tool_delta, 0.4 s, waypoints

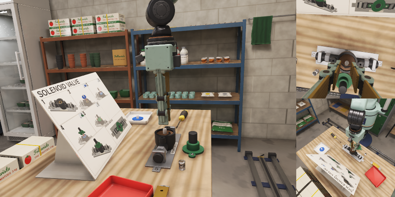R 43 236 713, 0 100 -1, 27 1 96, 30. Camera 362, -1 23 97, 100 6 0

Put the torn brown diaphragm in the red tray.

R502503500499501500500
